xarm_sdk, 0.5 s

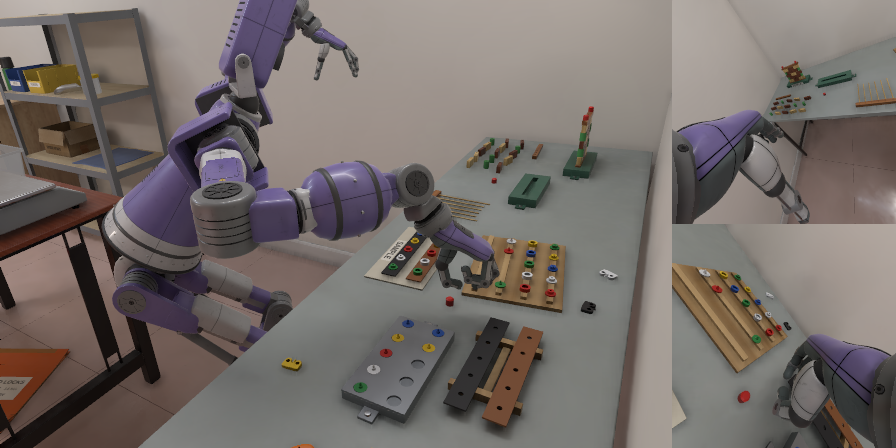R 495 -485 52, -3 -11 -99, 97 -24 -1, 5, tips 17 33 107, 18 62 108, 6 43 74, -10 40 66. L 391 349 309, 0 0 -100, -100 0 0, 96, tips 15 12 123, 21 -106 124, 4 -106 125, -13 -107 122. Camera 202 -1178 541, 9 90 -43, 99 -13 -6
right.set_servo_cartesian([494.8, -485.4, 51.8, -179.7, 6.5, 76.0])
right.set_gripper_position(46)
right.move_thumb(17.4, 32.5, 106.9)
right.move_index(18.1, 62.2, 108.4)
right.move_middle(6.2, 43.3, 73.8)
right.move_ring(-9.9, 40.1, 66.0)
left.set_servo_cartesian([390.8, 349.1, 309.1, 180.0, 0.0, -90.0])
left.set_gripper_position(850)
left.move_thumb(15.0, 12.0, 123.1)
left.move_index(21.1, -105.7, 124.2)
left.move_middle(4.0, -106.2, 125.3)
left.move_ring(-12.5, -106.9, 121.5)

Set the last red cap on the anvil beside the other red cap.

right.set_servo_cartesian([578.9, -399.9, 53.4, -180.1, 2.7, 75.9])
right.move_thumb(17.4, 32.6, 106.9)
right.move_index(18.1, 62.1, 108.3)
right.move_middle(6.2, 43.4, 74.0)
right.move_ring(-9.9, 40.1, 66.1)
left.set_servo_cartesian([390.8, 349.0, 309.1, 180.0, 0.0, -90.0])
